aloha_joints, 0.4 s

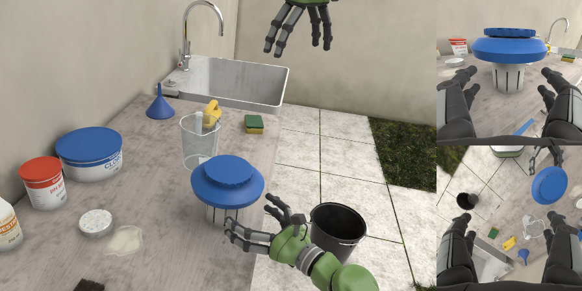R joints -20 115 -16 11 123 144 53, 653 13 403, 0 0 -100, 0 100 0, 126, tips 18 -74 147, 18 74 147, -18 74 147, -18 -74 147. L joints -13 -26 2 112 86 27 -9, 519 196 71, 98 17 -5, 17 -99 0, 111, tips 18 63 147, 18 -64 147, -18 -64 147, -18 64 147. Torso joints 741. Camera 99 567 608, 71 -45 -54, -51 -86 6
[-0.233, -0.450, 0.035, 1.958, 1.506, 0.470, -0.156, 0.88, 0.018, 0.063, 0.147, 0.018, -0.064, 0.147, -0.018, -0.064, 0.147, -0.018, 0.064, 0.147, -0.351, 2.014, -0.282, 0.198, 2.151, 2.508, 0.931, 1.00, 0.018, -0.074, 0.147, 0.018, 0.074, 0.147, -0.018, 0.074, 0.147, -0.018, -0.074, 0.147, 0.741]

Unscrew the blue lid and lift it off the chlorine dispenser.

[-0.127, -0.283, 0.091, 1.771, 1.672, 0.352, -0.271, 0.80, 0.018, 0.059, 0.147, 0.018, -0.057, 0.147, -0.018, -0.057, 0.147, -0.018, 0.057, 0.147, -0.352, 2.030, -0.295, 0.185, 2.164, 2.490, 0.945, 1.00, 0.018, -0.074, 0.147, 0.018, 0.074, 0.147, -0.018, 0.074, 0.147, -0.018, -0.074, 0.147, 0.742]
